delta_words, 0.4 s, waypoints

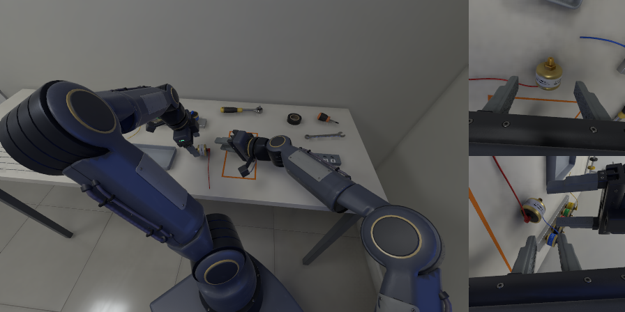R -44 504 490, -77 39 50, -47 -88 -4, 28. L -137 524 510, 24 95 19, -10 -17 98, 76. Camera 1444, 0 76 65, 100 0 0

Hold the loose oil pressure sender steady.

R down 1 away 4 tipaway 0 L right 12 down 46 away 14 tipaway 0 close 10
